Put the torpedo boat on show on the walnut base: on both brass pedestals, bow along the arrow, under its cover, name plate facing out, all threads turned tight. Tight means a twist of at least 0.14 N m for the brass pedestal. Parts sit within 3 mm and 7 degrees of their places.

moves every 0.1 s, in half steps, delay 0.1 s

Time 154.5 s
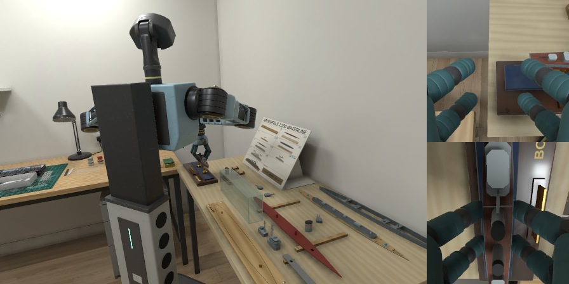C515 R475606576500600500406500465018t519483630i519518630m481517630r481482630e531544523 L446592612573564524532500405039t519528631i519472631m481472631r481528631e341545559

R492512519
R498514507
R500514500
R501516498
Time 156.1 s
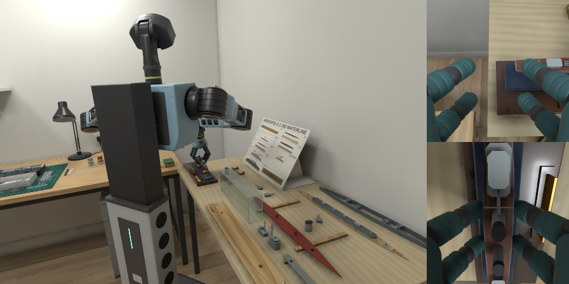C515 R474611579499600501407500464023t519481630i519520630m481520631r481480631e527546524 L446592612573564524532500405039t519528631i519472631m481472631r481528631e341545559

Rt500489500m500510500r500489500
R501498498r500492500
Rt500497500
Rr500499500
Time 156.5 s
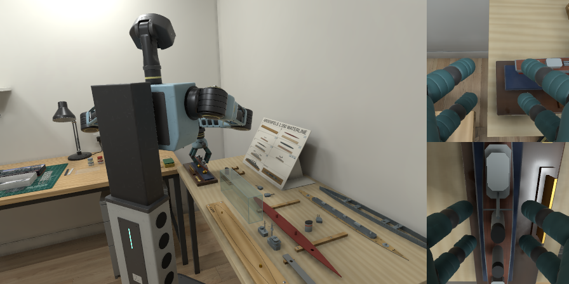C515 R474611579499600501407500464043t519470631i519529630m481530631r481470631e527546524 L446592612573564524532500405039t519528631i519472631m481472631r481528631e341545559

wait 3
R501484498
R501458498
R503432495500504500500
R504416493498510499500
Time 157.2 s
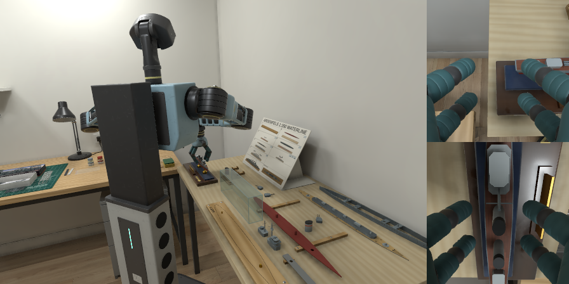C515 R474606579499600501407500464043t519470631i519529630m481530631r481470631e528544524 L446592612573564524532500405039t519528631i519472631m481472631r481528631e341545559

R520410482493532498500t500502500i500497500m500497500r500503500 L508494483501504502500t500512500i500488500m500488500r500512500
R546410463485564498500t500506499i500490498m500490498r500510498e537468490 L521488461501514502500t500521500i500479500m500479500r500521500
R582424441479594499500t500502500i500496500m500496500r500504500e564480467 L542480429501528502500
R611450419473612501500t500507499i500489498m500489498r500511498e589492438 L560472398500540500500
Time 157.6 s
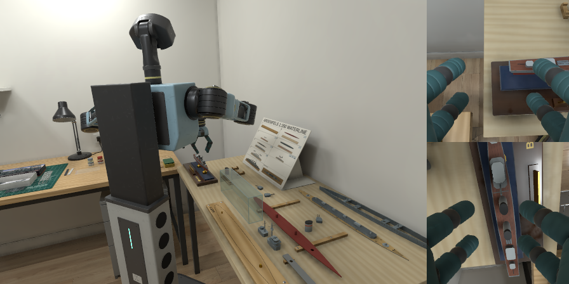C515 R480591575500600495400499493033t519474630i519524630m481524630r481476630e534539523 L448591607574565520526500403073t519545631i519456632m481456632r481544632e341545560

R632472406472620505500t500498501i500504501m500504501r500496501 L574466373500550500500
R641488397471622509500 L583464359500556500500
R644496394472622513500 L587470351500558500500
R643498392475622517500i500504501 L589476349501560502500
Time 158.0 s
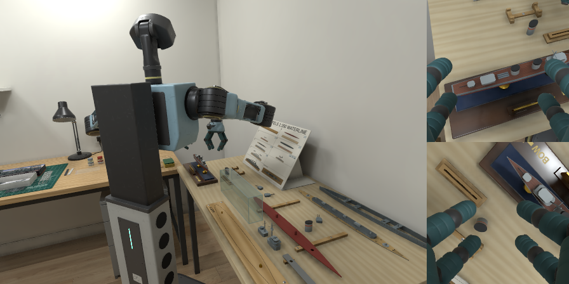C515 R501588559487598485418498557037t519473631i519526630m481527631r481473631e552541505 L461586585576565498497500400081t519549631i519452631m481452631r481548631e347552562

R643500390479622522500 L588484347501560502500
R645498390484622525500 L590488346501560502500
R644500388488622526500 L592492346500560500500
R643498388492622527500 L593494348498560501500
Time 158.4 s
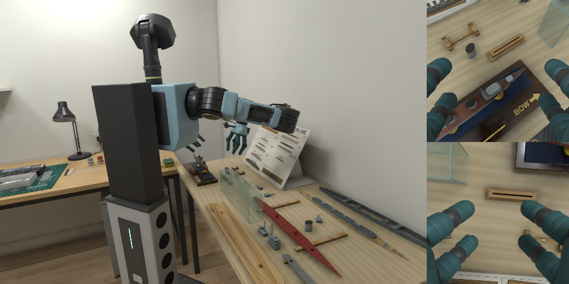C515 R521588544467594490466498594039t519472631i519528631m481528631r481472631e562540481 L474584563572566477469500405081t519549631i519452631m481451631r481548631e358562565

R641498389497620528500 L593496348500560500500
R637496390503618526500 L591496348501560502500
R633496393507614525500 L591496348501560502500
R627494399511612520500e435384370 L591496348501560502500
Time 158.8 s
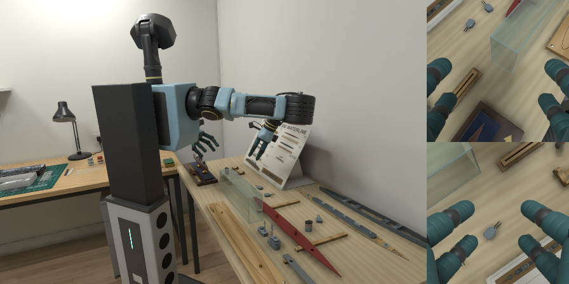C515 R544587527454587517534499594039t519472631i519528631m481528631r481472631e563526446 L490583538559566454439500421081t519549631i519452631m481451631r481548631e381571567

R623492402515608517500 L589496349500560500500
R616490406516604514500 L589496351500558500500
R612488407518600512500 L583496359500554500500
R607488410519598510500 L573496376502548499500
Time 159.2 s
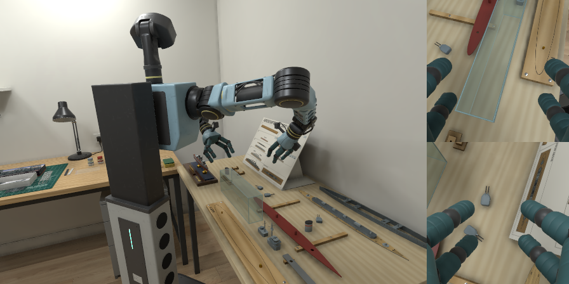C515 R567586510469579553586500551039t519472631i519528631m481528631r481472631e549506423 L506583510537567436414499450081t519549631i519452631m481451631r481548631e415571563

R602486414519594508500e427488434 L557496400501538498500
R594486418519592503500e428514436 L542496429499526498500
R589486423519588501500e428532438 L526496456499516498500
R584488426518584499500e432538445
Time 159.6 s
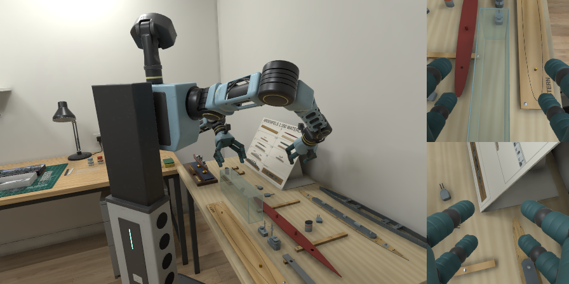C515 R585584496500571570600500500039t519472631i519528631m481528631r481472631e536505412 L514582496525567430406500467081t519549631i519452631m481451631r481548631e431568556

R575488437518574497500e444530459
R561490449514560496500e460518473
R541492467509542496500e478510487
R522494482e488504493
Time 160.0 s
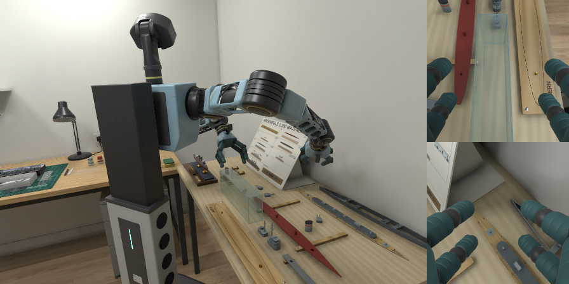C515 R596582488525565571594501466039t519472631i519528631m481528631r481472631e530509407 L515582495524567430405500468081t519549631i519452631m481451631r481548631e432567556

R506498492501510498500
L498500499
hold
hold
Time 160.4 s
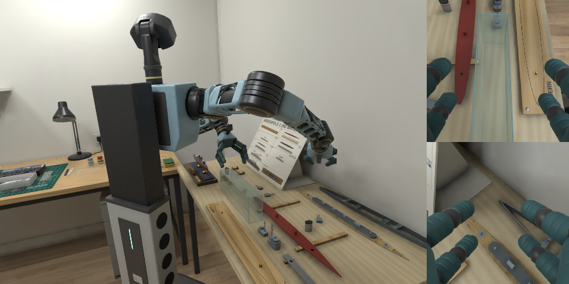C515 R598582486531564570591500459039t519472631i519528631m481528631r481472631e528509407 L515582495524567430405500468081t519549631i519452631m481451631r481548631e432567556

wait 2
R496496501
R494496502 L496500501
hold
R496498501
L496498499
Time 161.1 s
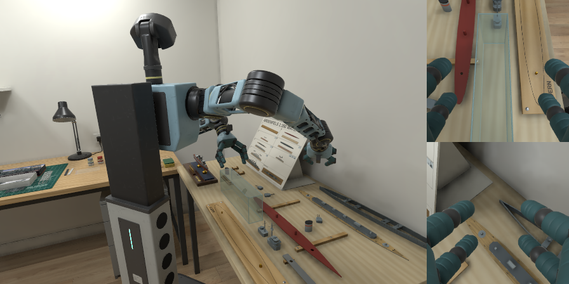C515 R598582486531564570591500459039t519472631i519528631m481528631r481472631e528509407 L515583495524567430405500468081t519549631i519452631m481451631r481548631e431568556

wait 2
L505518486
L512538474500498500500
L519558460
L521570455e516504473
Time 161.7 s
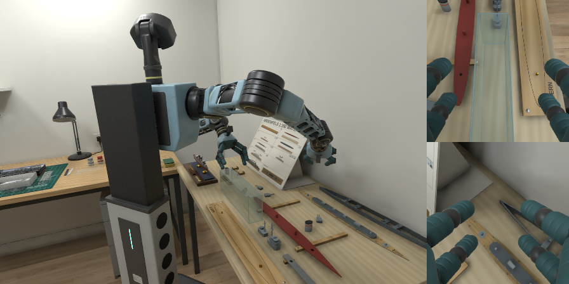C515 R598582487531564570591500459039t519472631i519528631m481528631r481472631e528509407 L516586493524567430406500467081t519549631i519452631m481451631r481548631e432569553

L520572458500498500500e516496483
L516574467e516492492
L509568479e512492499
L504564491e506496498
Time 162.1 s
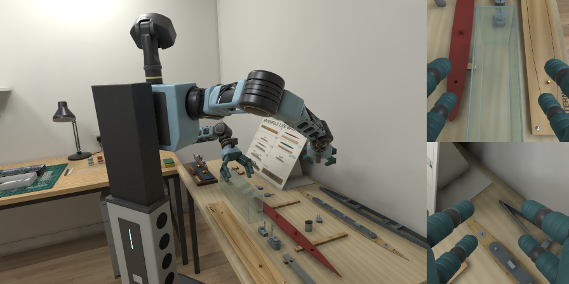C515 R598582486531564570591500459039t519472631i519528631m481528631r481472631e528509407 L520598486524567430406499467081t519549631i519452631m481451631r481548631e435568551

L499552498e502498499
L498540501e499498498
L496524501e502498499
hold
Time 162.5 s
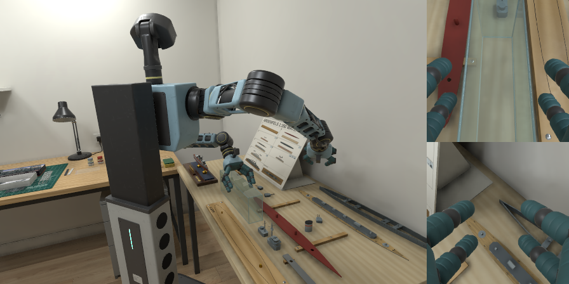C515 R598582486531564570591500459039t519472631i519528631m481528631r481472631e528509407 L520607485525567430406500466081t519549631i519452631m481451631r481548631e435568551

hold
hold
L498498499
hold
Lt500488500i500511500m500511500r500488500
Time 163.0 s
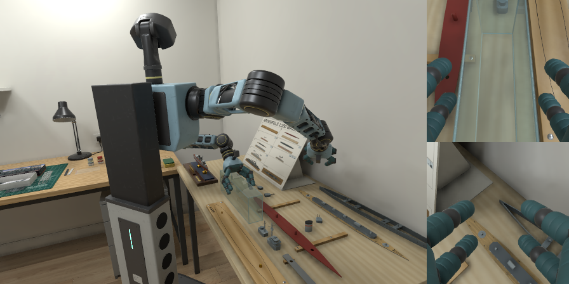C515 R598582486531564570591500459039t519472631i519528631m481528631r481472631e528509407 L520608485525567430406500466081t519549631i519452631m481451631r481548631e435568551

hold
Lt500488500i500511500m500511500r500488500
Lt500495500i500504500m500504500r500495500
Lt500497500i500505500m500505500r500496500
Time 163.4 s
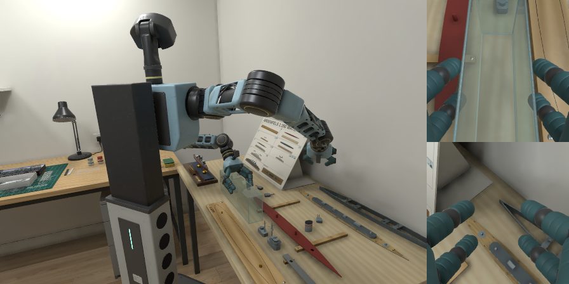C515 R598582486531564570591500459039t519472631i519528631m481528631r481472631e528509407 L520608485525567430406500466057t519536631i519462631m481462631r481536631e435568551

Lt500497500i500505500m500505500r500495500
Lt500492499i500513498m500513498r500488498
Lt500487497i500520496m500520496r500481496
L497484503t500487497i500520496m500520496r500480496
L492458510t500489498i500518497m500518497r500483497
L485430529t500491499i500514498m500514498r500486498
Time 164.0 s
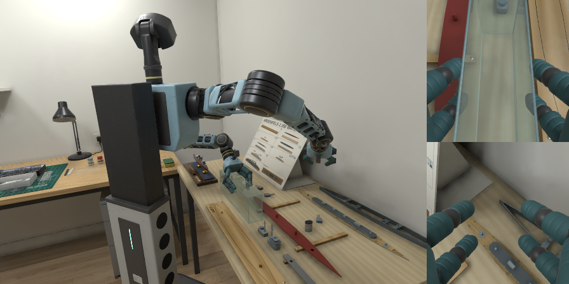C515 R598582486531564570591500459039t519472631i519528631m481528631r481472631e528509407 L520606486525567430406500466053t519534630i519465631m481464631r481534631e435567552

L471408555t500493499i500512498m500512498r500489498
L458396577t500494500i500510499m500510499r500490499
L449388592i500509499m500509499r500491499
L445390599500500500500
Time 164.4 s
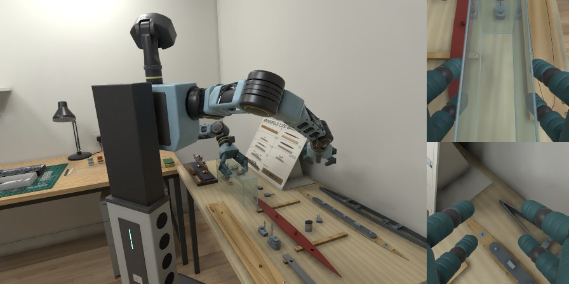C515 R598582487531564570591500460039t519472631i519528631m481528631r481472631e528509407 L515590497525567430406500466054t519534631i519464631m481464631r481534631e430564562

L443396606t500493499i500511498m500511498r500489498
L439414615500500500500t500492499i500512498m500512498r500488498
L435434624
L431458632500500500500e423476555
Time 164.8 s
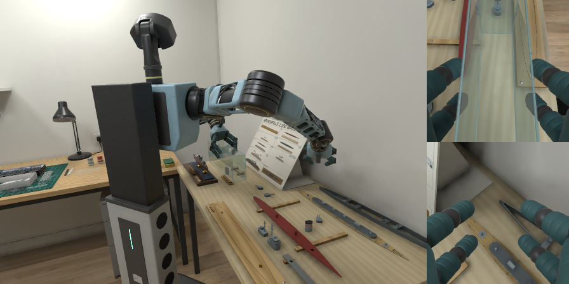C515 R598582486531564570591500460039t519472631i519528631m481528631r481472631e528509407 L505575515526567430406500465054t519534631i519464631m481464631r481534631e420560573

L428476637
L425490641
L425496641
L425500641t500493499i500511499m500511499r500490498
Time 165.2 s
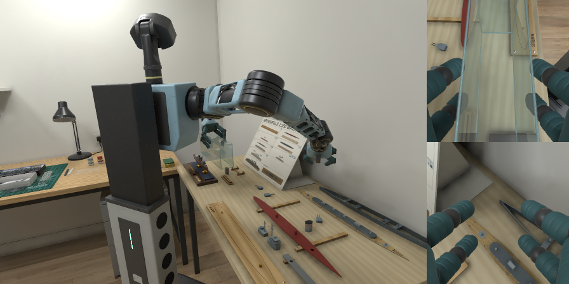C515 R598582487531564570591500460039t519472631i519528631m481528631r481472631e528509407 L494573538526567430406500465054t519534631i519464631m481464631r481534631e406557580

L427502641
L429504638
L430506634
L438504618
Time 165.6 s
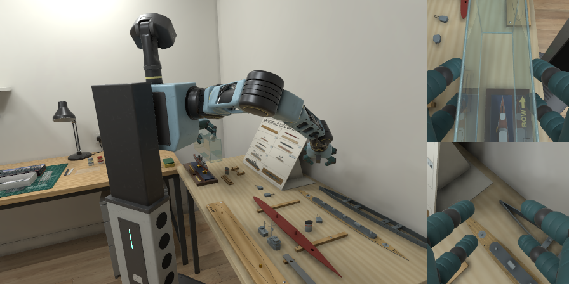C515 R598582487531564570591500459039t519472631i519528631m481528631r481472631e528509407 L484573558526567430406500465054t519534631i519464631m481464631r481534631e397555582

L448504594
L465502563500498500500
hold
L491500513
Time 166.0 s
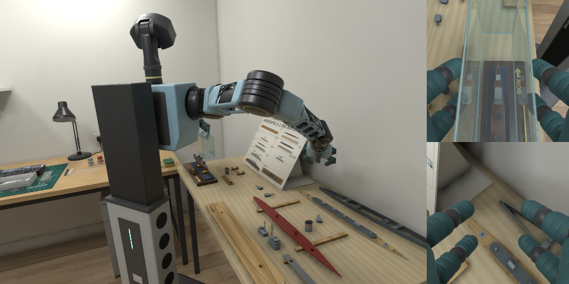C515 R598582487531564570591500459039t519472631i519528631m481528631r481472631e528509407 L476574574527566430407500464054t519534631i519464631m481464631r481534631e391552584

hold
L496498501502500501500
hold
hold
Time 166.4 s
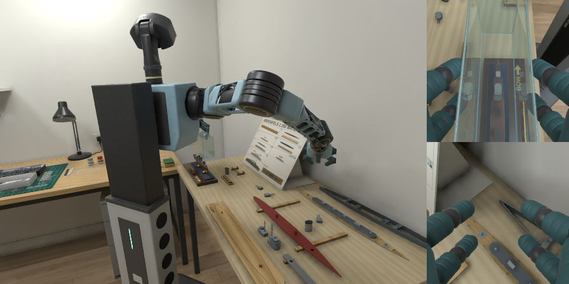C515 R598582487531564570591500459039t519472631i519528631m481528631r481472631e528509407 L476574574526567430407500464054t519534631i519464631m481464631r481534631e391552584

L494522502
L491548504502502501500
L491572504
L495580503
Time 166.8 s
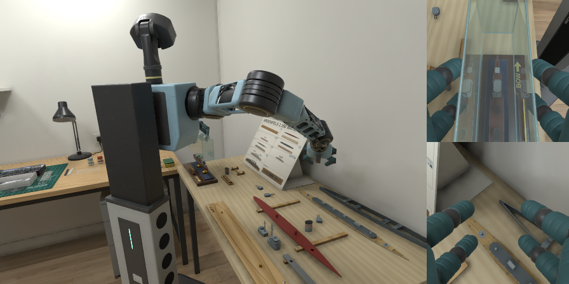C515 R598582486531564570591500459039t519472631i519528631m481528631r481472631e528509407 L475580575525567431406499465054t519534631i519464631m481464631r481534631e391554583

L496584501502500499500
L498582499e499520488
L496578499e499518490
L498568499e504514491
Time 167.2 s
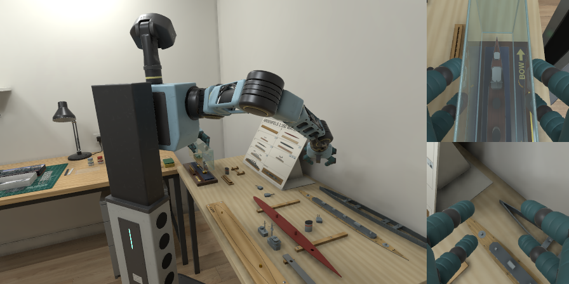C515 R598582487531564570591500459039t519472631i519528631m481528631r481472631e528509407 L475593575525568431406499465054t519534631i519464631m481464631r481534631e391557581

L498550499
L498534499
L496522501
L496516501
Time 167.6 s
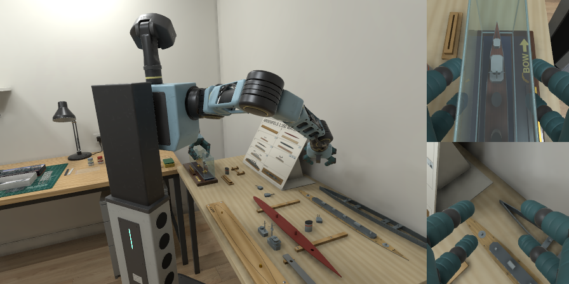C515 R598582487531564570591500459039t519472631i519528631m481528631r481472631e528509407 L475602575525568431406500465054t519534631i519464631m481464631r481534631e392559580

L498510501
L498504499
hold
hold
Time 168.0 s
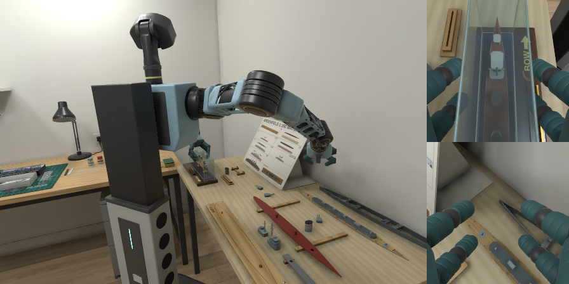C515 R598582486531564570591500459039t519472631i519528631m481528631r481472631e528509407 L475603575526568431406500465054t519534631i519464631m481464631r481534631e392560579

Lt500495499i500508499m500508499r500493499
Lt500498500i500503500m500503500r500497500
Lt500501500i500499500m500499500r500501500
Lt500503500i500497500m500497500r500503500
Lt500505500i500495500m500495500r500505500
Lt500515500i500486500m500486500r500515500
Lt500512500i500489500m500489500r500513500
Li500493500m500493500r500509500
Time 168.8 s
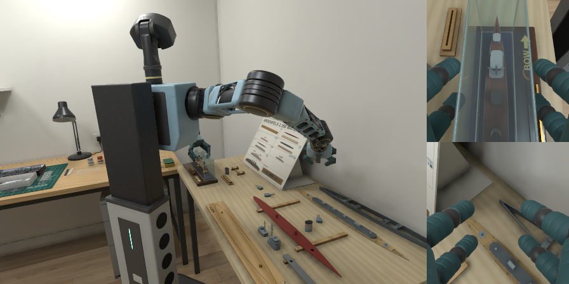C515 R598582487531564570591500459039t519472631i519528631m481528631r481472631e528509407 L475603575525568431406500465073t519545631i519455631m481455632r481543631e392560579

Lt500502500
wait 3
L498494499
L498472499
L497446503
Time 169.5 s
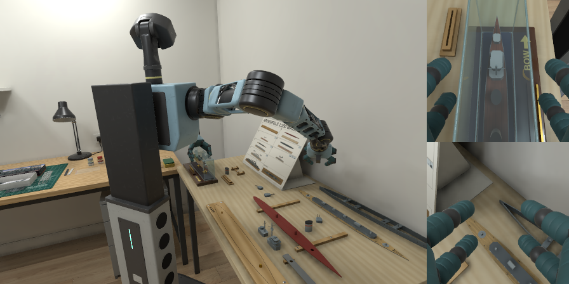C515 R598582487531564570591500459039t519472631i519528631m481528631r481472631e528509407 L475603575525568431406500465082t519549631i519451631m481451631r481549631e392559580

L490426519
L482420542
L471422570
L465426588
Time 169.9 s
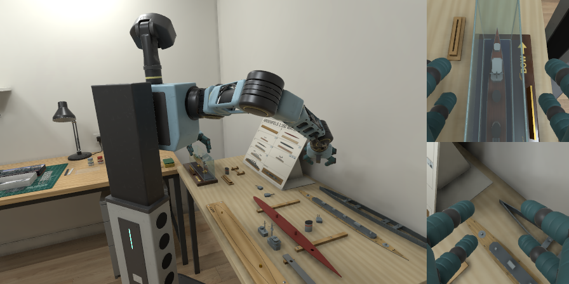C515 R598582486531564570591500459039t519472631i519528631m481528631r481472631e528509407 L473592579526568431406500465082t519549631i519451631m481451631r481549631e391555583

L466440585
L472452567
L481472540
hold
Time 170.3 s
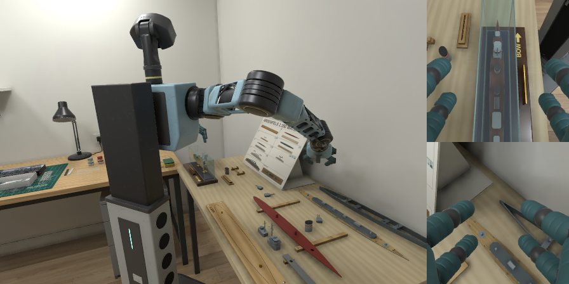C515 R598582487531564570591500459039t519472631i519528631m481528631r481472631e528509407 L469583591526568431406500465082t519549631i519451631m481451631r481549631e392550585

L495494505
hold
hold
hold
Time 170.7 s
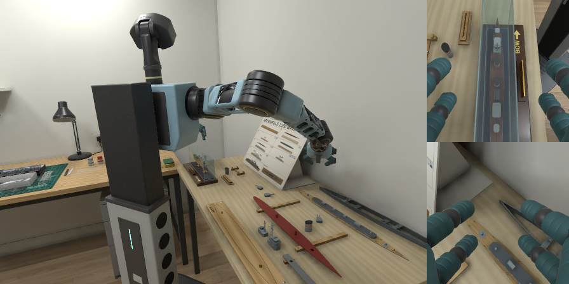C515 R598582486531564570591500459039t519472631i519528631m481528631r481472631e528509407 L468581593526568431406500465082t519549631i519451631m481451631r481549631e392549586

hold
hold
hold
hold
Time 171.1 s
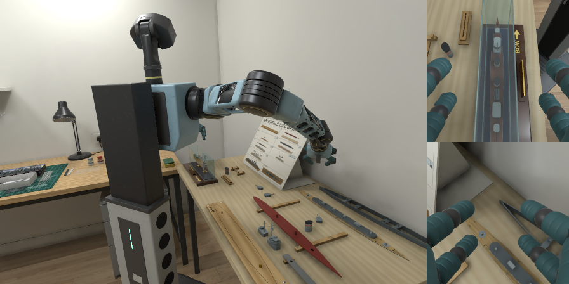C515 R598582486531564570591500459039t519472631i519528631m481528631r481472631e528509407 L468581593525568431406500465082t519549631i519451631m481451631r481549631e393549586

hold
hold
hold
hold
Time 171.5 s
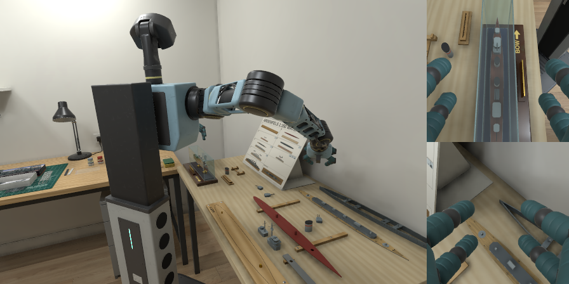C515 R598582486531564570591500459039t519472631i519528631m481528631r481472631e528509407 L468581593525568431406500465082t519549631i519451631m481451631r481549631e393549586

done
